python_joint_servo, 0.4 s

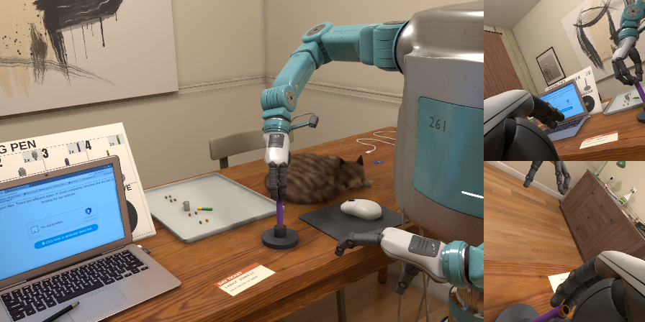R joints 93 98 -115 132 -95 33 156, 322 -317 125, 0 0 -100, 62 79 0, 12, tips 13 32 124, 24 58 125, 6 61 125. L joints 26 52 -66 125 -2 -8 59, 342 27 113, 12 -66 -74, -61 54 -58, 96, tips 15 12 123, 21 -106 124, 4 -106 125. Torso joints 294. Base. Camera 823 566 535, -40 -86 -31, -90 43 -4
right.servo_j([1.627, 1.712, -2.001, 2.306, -1.652, 0.578, 2.717])
right.gripper.move(0.012)
right.move_thumb(0.013, 0.032, 0.124)
right.move_index(0.024, 0.058, 0.125)
right.move_middle(0.006, 0.061, 0.125)
left.servo_j([0.453, 0.916, -1.156, 2.180, -0.032, -0.146, 1.037])
left.gripper.move(0.096)
left.move_thumb(0.015, 0.012, 0.123)
left.move_index(0.021, -0.106, 0.124)
left.move_middle(0.004, -0.106, 0.125)
torso.move(0.294)
base.move(0.000, 0.000, 0.000)

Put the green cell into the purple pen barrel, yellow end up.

right.servo_j([1.717, 1.770, -1.937, 2.360, -1.575, 0.712, 2.718])
right.gripper.move(0.032)
right.move_thumb(0.014, 0.023, 0.125)
right.move_index(0.024, 0.070, 0.125)
right.move_middle(0.006, 0.070, 0.125)
left.servo_j([0.457, 0.919, -1.157, 2.188, -0.031, -0.152, 1.040])
torso.move(0.292)
